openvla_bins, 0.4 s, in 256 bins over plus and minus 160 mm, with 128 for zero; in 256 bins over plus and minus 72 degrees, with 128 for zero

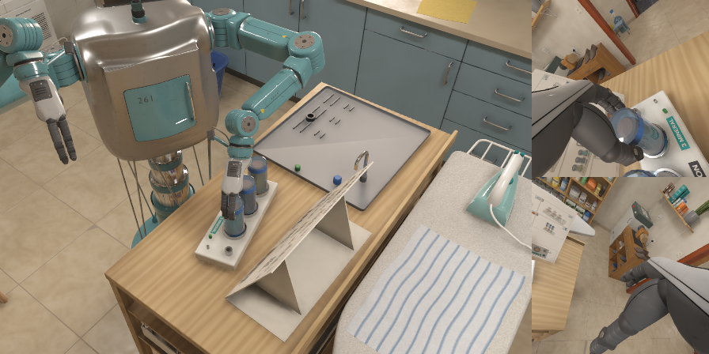R -427 -80 1054, 1 70 72, 43 65 -63, 96, tips 15 -12 123, 21 106 124, 4 106 125. L -89 72 1323, 0 69 72, 13 -72 68, 64, tips 15 -7 124, 24 -86 125, 6 -86 125. Base. Camera 1142, 0 -70 -72

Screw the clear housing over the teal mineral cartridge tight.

128 128 128 128 128 128 255 128 128 128 128 128 128 128 128 128 129 129 128 127 75 73 170 128 128 128 128 128 128 128 128 128 128 128 128
